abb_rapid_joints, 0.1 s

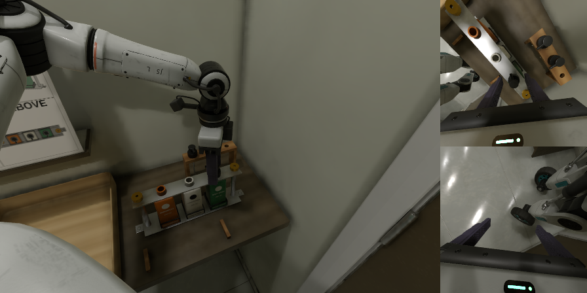R joints -48 5 27 59 -111 47 -16, -136 -317 484, 2 35 -94, 89 42 18, 128. L joints 116 47 -127 100 -75 70 160, 474 271 945, 0 0 -100, 90 43 0, 61. Torso joints 391. Base. Head 32 40. Camera 142 45 1370, 65 41 -64, 53 -85 0
T_ROB_R: MoveAbsJ [-48.0,5.3,27.4,58.9,-111.3,47.5,-16.2], vmax, fine, tool0;
T_ROB_R: g_MoveTo 128.0;
T_ROB_L: MoveAbsJ [115.5,46.8,-127.3,99.7,-75.3,69.8,160.0], vmax, fine, tool0;
T_ROB_L: g_MoveTo 61.2;
Set_torso [391.3];
Set_base [0.0,0.0,0.0];
Set_head [32.1,40.1];

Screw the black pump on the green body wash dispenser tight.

T_ROB_L: MoveAbsJ [115.5,46.8,-127.3,99.7,-75.3,69.8,159.8], vmax, fine, tool0;
